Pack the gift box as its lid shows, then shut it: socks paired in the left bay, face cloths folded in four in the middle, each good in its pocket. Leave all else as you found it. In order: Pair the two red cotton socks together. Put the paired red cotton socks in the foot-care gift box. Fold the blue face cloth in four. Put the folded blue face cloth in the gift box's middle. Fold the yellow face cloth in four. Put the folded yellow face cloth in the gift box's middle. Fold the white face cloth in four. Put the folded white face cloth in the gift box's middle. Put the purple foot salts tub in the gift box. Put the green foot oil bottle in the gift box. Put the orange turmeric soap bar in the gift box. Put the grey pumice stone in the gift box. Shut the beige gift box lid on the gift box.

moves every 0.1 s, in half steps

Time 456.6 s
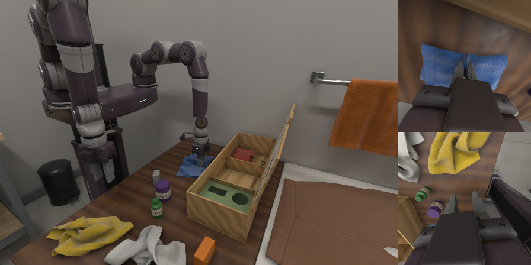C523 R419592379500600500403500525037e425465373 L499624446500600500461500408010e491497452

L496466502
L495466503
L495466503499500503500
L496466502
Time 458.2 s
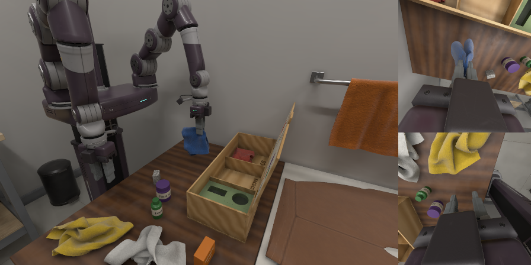C523 R419592379500600500403500525037e424465373 L498579443500600499458500409010e476457461

L497480499
L500492500
hold
hold
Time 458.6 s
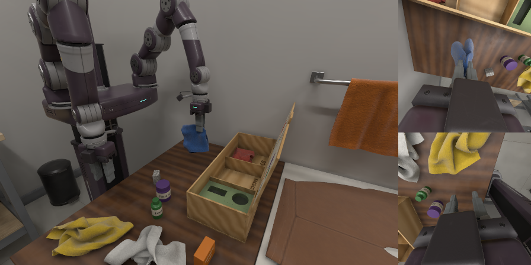C523 R419592379500600500403500525037e424465373 L498576443500600500458500409010e475456462

hold
hold
hold
hold
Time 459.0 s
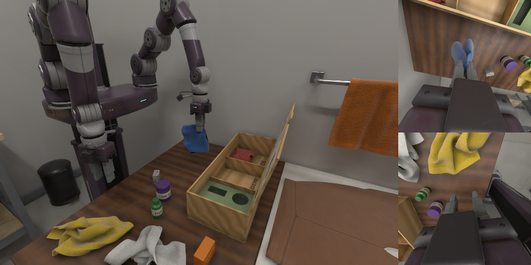C523 R419592379500600500403500525037e424465373 L498576443500600500458500409010e475456462

hold
hold
hold
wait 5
L504488486499502498500
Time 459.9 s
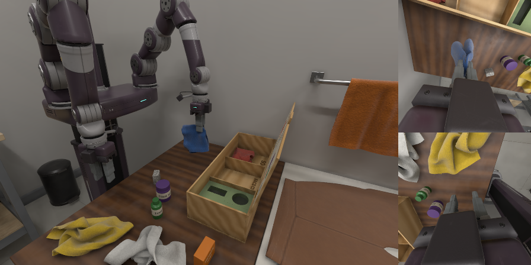C523 R419592379500600500403500525037e424465373 L498576443500600500458500409010e475456462

L511478469495502496500
L518468452495502494500
L521462441494504492500
L525458435492504493500
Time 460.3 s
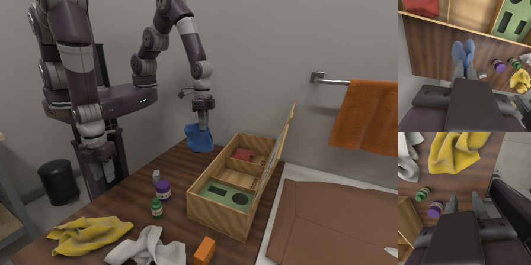C523 R419592379500600500403500525037e424465373 L503570432505600496456499410010e471454460

L526460434491504491500
L529470431491504491500
L531478425488504490500
L531486425486504491500
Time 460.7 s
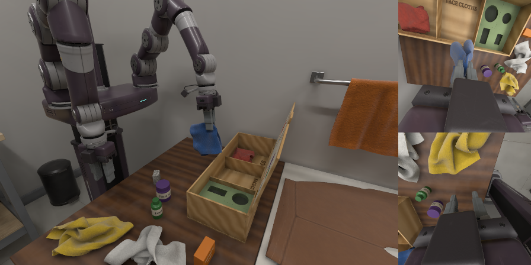C523 R419592379500600500403500525037e424465373 L509564416510599489454495411010e470456457

L531492425485504490500
L531496425487504489500
L531496425488502490500
L532504427489502492500
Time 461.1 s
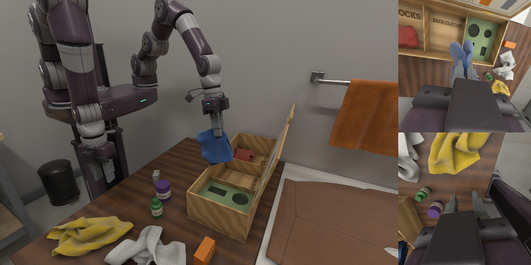C523 R419592379500600500403500525037e424465373 L516564400517597482452492413010e471461452

L534514430489504492500
L531528439
L529540444
L528550449498500501500
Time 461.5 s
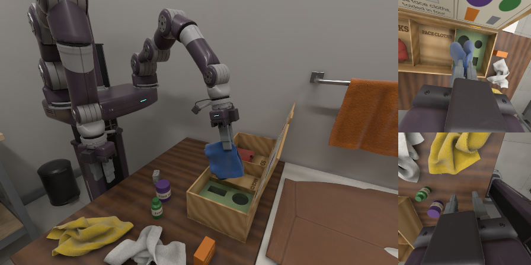C523 R419592379500600500403500525037e424465373 L523571387518596479450491414010e474473444

L527556457499500503500
L519564476505500506500
L513572500509500509500
L517570527510500506500
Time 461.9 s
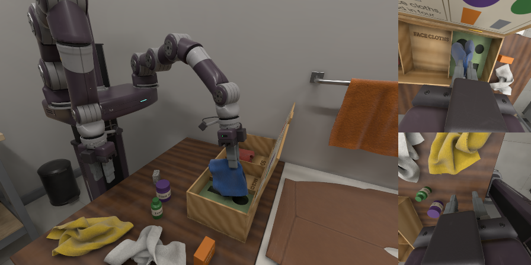C523 R419592379500600500403500525037e424465373 L527585383513598484451493413010e479492439

L524560546507500505500
L527554556506500503500
L529550559506500503500
L530548561506500503500
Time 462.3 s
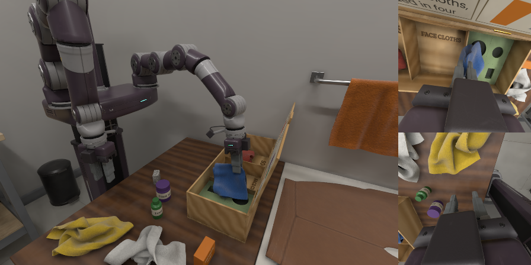C523 R419592379500600500403500525037e424465373 L533596394510599489452495413010e484500442

L530546561506500503500
L527548560506500503500
L527546556506500503500
L522538547
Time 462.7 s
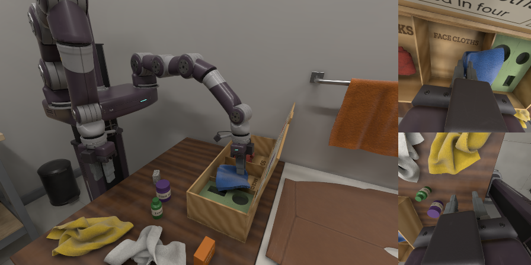C523 R419592379500600500403500525037e424465373 L538605405507599493452497412010e490508446

L514526536503500501500
L505512518
hold
hold
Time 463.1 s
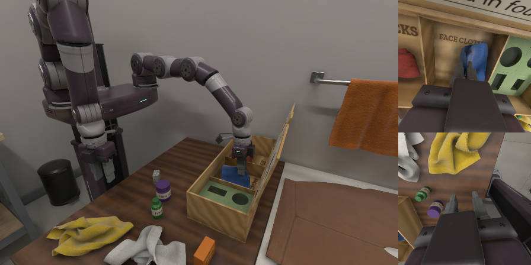C523 R419592379500600500403500525037e424465373 L540609409507600494452498412010e491511448

L498496501
hold
L499496503
L499496503
hold
L498496501
hold
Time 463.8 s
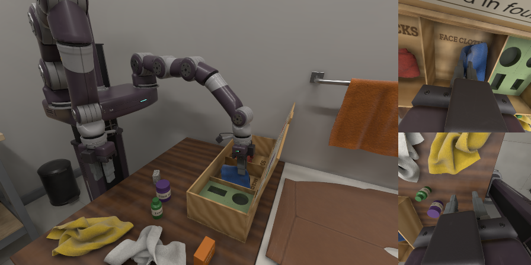C523 R419592379500600500403500525037e424465373 L540608409507600494452498412010e491511448

hold
hold
L503506510503500501500
L508514519
L512522527503502501500
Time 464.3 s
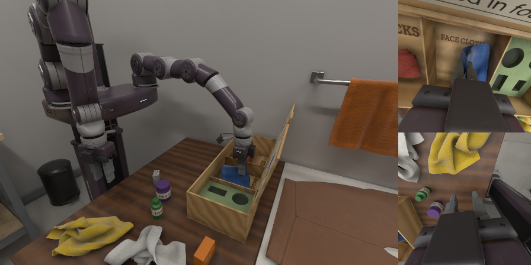C523 R419592379500600500403500525037e424465373 L541610410506600495452499412010e492514449

L514528531503502501500
L517532532503500501500
L516532530503500501500
L513526525503500501500
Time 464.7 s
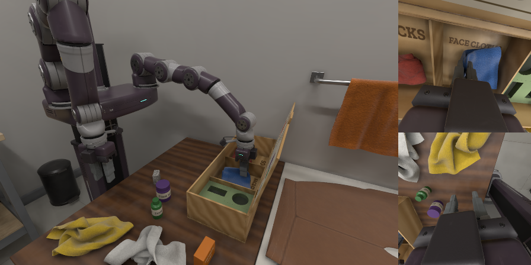C523 R419592379500600500403500525037e424465373 L545617416505600497451499413010e493522452

L509518518
L503508510500500500500
hold
hold
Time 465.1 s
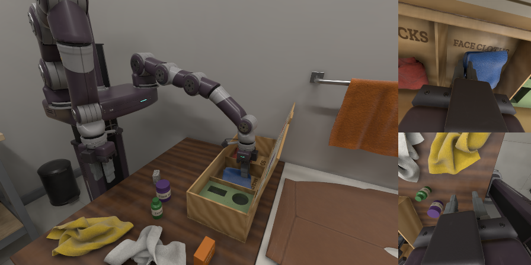C523 R419592379500600500403500525037e424465373 L546619418504600497452500412010e494527454

hold
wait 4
L499498507500500500510
L501498511500500500518
L502498512
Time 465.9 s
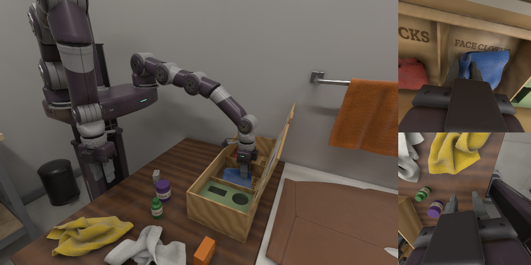C523 R419592379500600500403500525037e424465373 L546619419504600497452499413028e494527454

L502498512
hold
hold
hold
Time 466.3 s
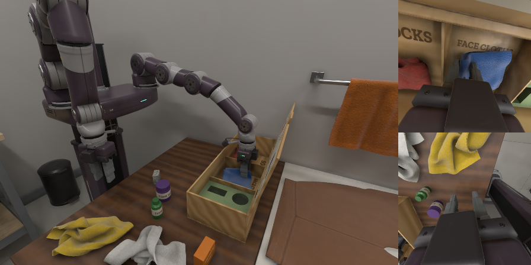C523 R419592379500600500403500525037e424465373 L547619420504600497452499412028e494526455

L498490501501506497500
L500482500500512496503
L498472501497518495500
L496466502497522495500
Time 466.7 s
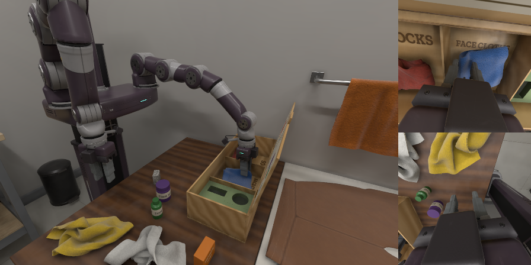C523 R419592379500600500403500525037e424465373 L547616420507600495443500418031e495520454

L493456499499518494500
L487448498498510496500
L484442495
L483442493499500498503
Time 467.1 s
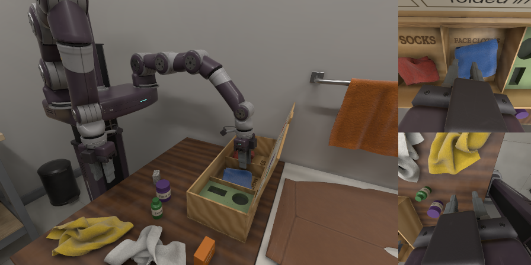C523 R419592379500600500403500525037e424465373 L545605419509599494438501422031e495505453

L484452495
L487466498
L494482501
hold
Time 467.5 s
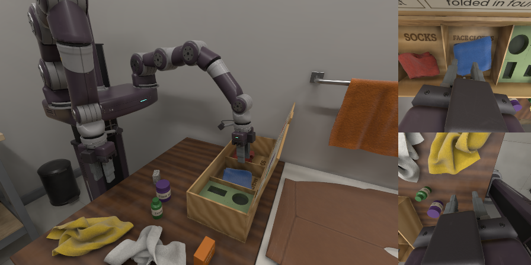C523 R419592379500600500403500525037e424465373 L543599418510599494438501421034e493497453

hold
hold
hold
hold
L495508491498496501500
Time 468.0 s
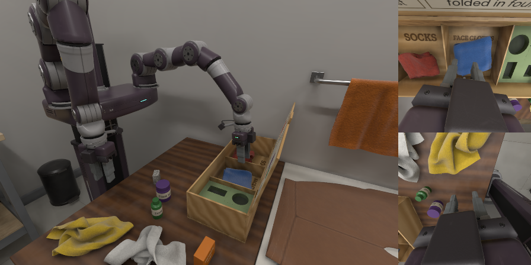C523 R419592379500600500403500525037e424465373 L543599418510599494438501421034e493497453

L492518481497492504500
L488530473498488505500
L485536467500486504500
L483542464500484504500
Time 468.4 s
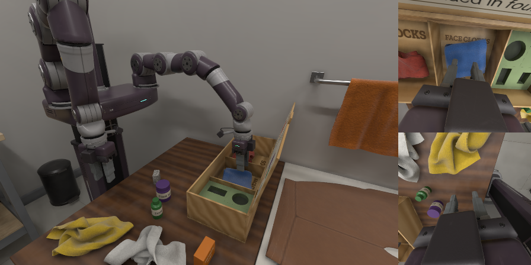C523 R419592379500600500403500525037e424465373 L541606412507600495446499416034e492506450

L487544466500484504500
L491548478502490504500
L494552489501496502500
L495544496
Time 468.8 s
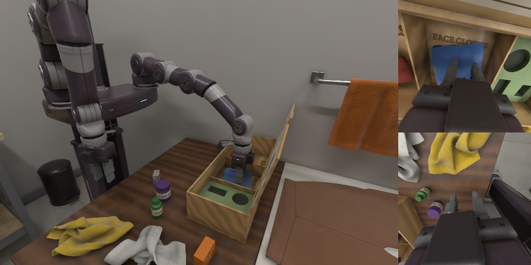C523 R419592379500600500403500525037e424465373 L539617407504600496451499413034e490524448

L496530500500500500500
L496514502
hold
hold
hold
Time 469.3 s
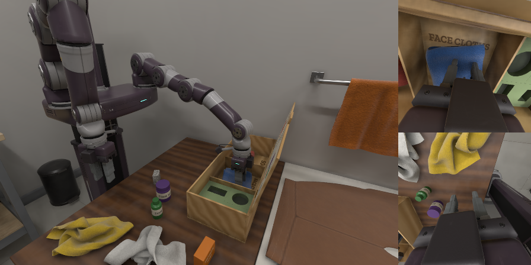C523 R419592379500600500403500525037e424465373 L539620407504600496451499413034e488532449

hold
L499498507
L500498509500502500500
L502498512
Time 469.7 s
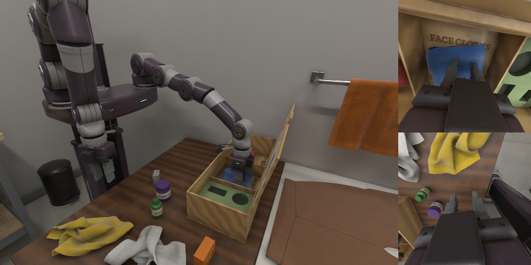C523 R419592379500600500403500525037e424465373 L539620408504600496450499413034e489531449

L502500517500504500500
L501500520500504500500
L500498521500504500500
L500498518500504500500
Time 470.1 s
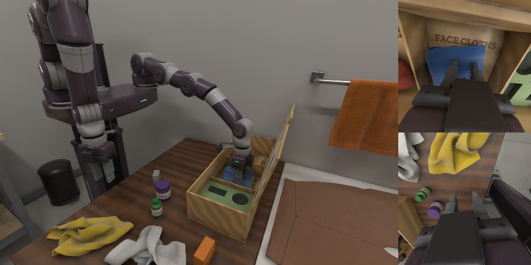C523 R419592379500600500403500525037e424465373 L540620411504600496448499415034e490527450

L501498515500506500500
L500500513
L499498512
hold
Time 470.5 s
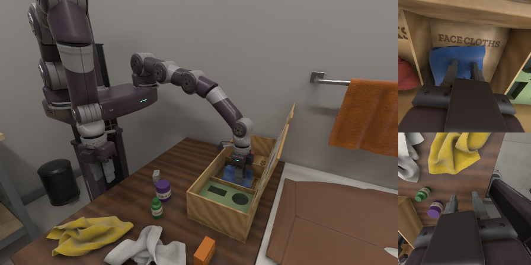C523 R419592379500600500403500525037e424465373 L540620413504600496446499416034e492525451

L498498505
hold
hold
L499498507502502499500
L501496511
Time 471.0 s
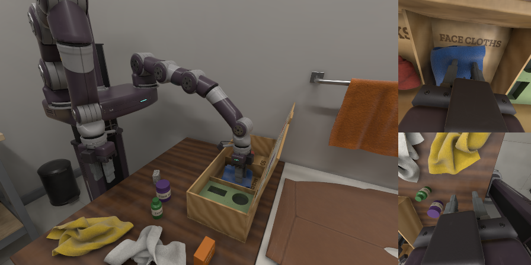C523 R419592379500600500403500525037e424465373 L541620414504600497446500416034e492524451

L503494514
L507494517
L507496517
L505498518
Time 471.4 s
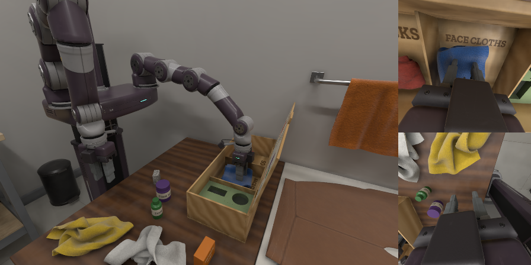C523 R419592379500600500403500525037e424465373 L542620417504600497446500416034e493522452

L504498516
L502496512
hold
hold
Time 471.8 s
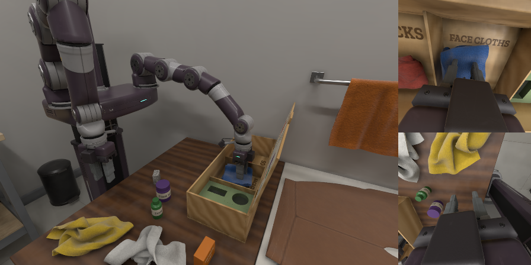C523 R419592379500600500403500525037e424465373 L543620419504600497446500416034e494521453

hold
L496486502500498500497
L493474499500494500491
L481468490500492500500
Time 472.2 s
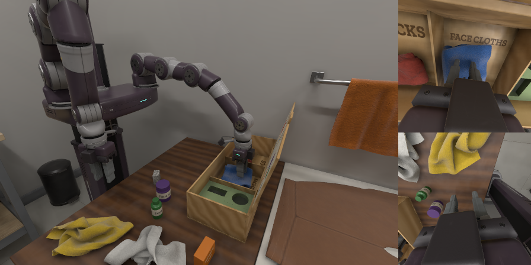C523 R419592379500600500403500525037e424465373 L542617418505600497448500415025e494518452

L467472481501494502500
L457482475501496502500
L450492470501498502497
L448498471
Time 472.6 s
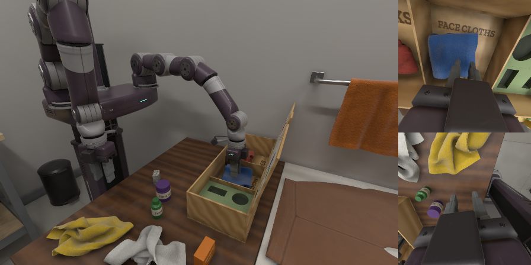C523 R419592379500600500403500525037e424465373 L533614412504600498450500413022e491511448

L451500471499500503500
L459500478
L474498484501500502500
L485498492
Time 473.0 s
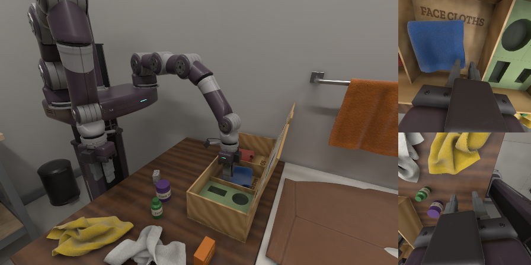C523 R419592379500600500403500525037e424465373 L526614408503600498450500413022e487509444

L495498498500500500497
L499498503498500501497
hold
hold
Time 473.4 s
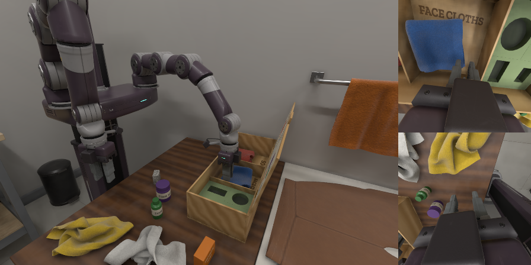C523 R419592379500600500403500525037e424465373 L526614408502600498450499413019e487509444

hold
L494512501
L490524503500500500494
L490532503
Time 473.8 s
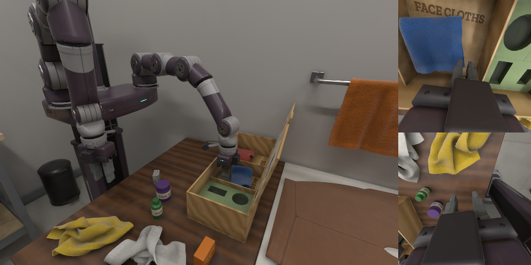C523 R419592379500600500403500525037e424465373 L525617408502600498450499413013e487511443

L490528503499500498500
L492518502
hold
hold
hold
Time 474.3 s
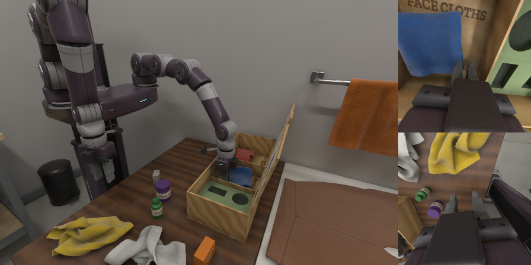C523 R419592379500600500403500525037e424465373 L524621408503600498450499413013e486514443

L499500503
L499504503
L499506503
L499508503
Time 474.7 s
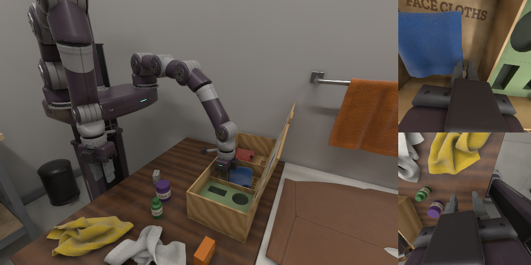C523 R419592379500600500403500525037e424465373 L524622408503600498450500413013e486515443

L498508501
L499498503
L499496503
hold
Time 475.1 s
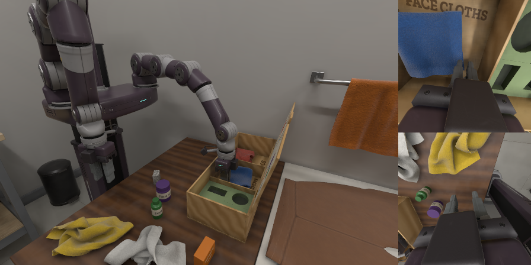C523 R419592379500600500403500525037e424465373 L524622408503600498450500413013e486515443

hold
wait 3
L500498504
L503498510
L506500515
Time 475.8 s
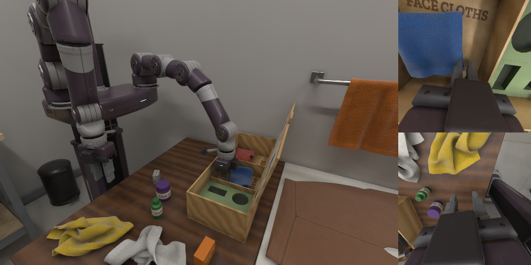C523 R419592379500600500403500525037e424465373 L524622408503600498450499413013e487515443

L507500517
L506500520
L507498521
L508498519
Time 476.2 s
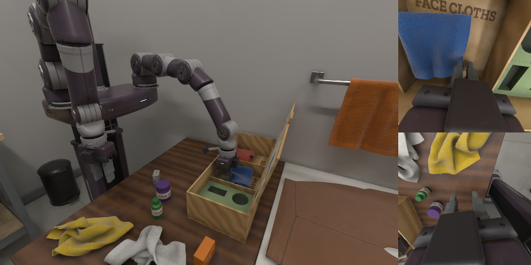C523 R419592379500600500403500525037e424465373 L526622412503600498450499413013e488514445

L507500517
L506500515
L504498512
L502498508
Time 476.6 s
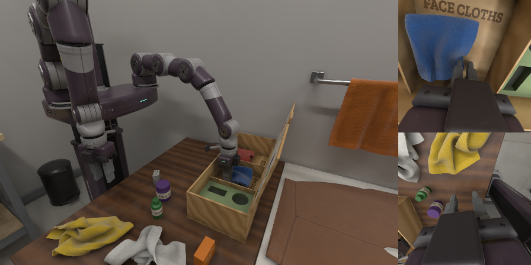C523 R419592379500600500403500525037e424465373 L527622414503600498450499413013e489513446

hold
L499500503
hold
L498496501
L498484501
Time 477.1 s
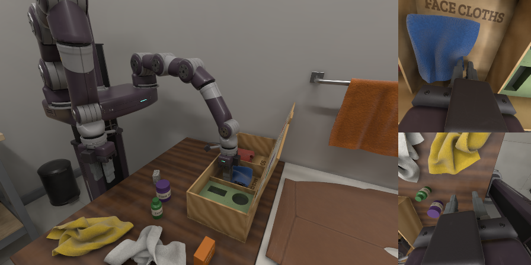C523 R419592379500600500403500525037e424465373 L527622415503600498450499413013e490513446

L498470501500500500503
L503454501
L511442499500500500510
L524442499
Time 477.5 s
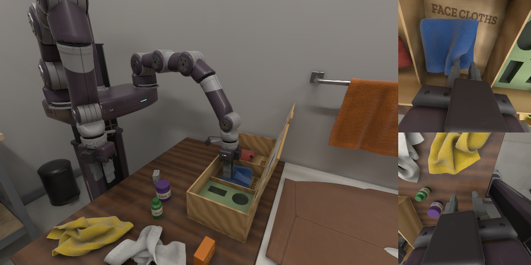C523 R419592379500600500403500525037e424465373 L528614414503600498450499413024e490505447

L535446498499500498507
L539450497
L540452499498500496503
L532462501
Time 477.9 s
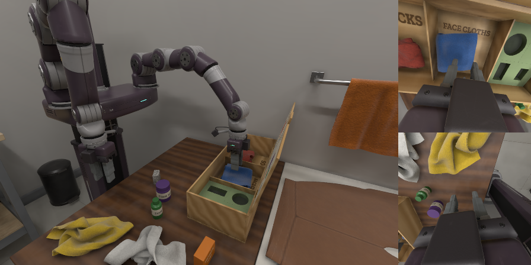C523 R419592379500600500403500525037e424465373 L536603413504600497450499413034e491501449

L521474500
L509486500
L503494501
hold
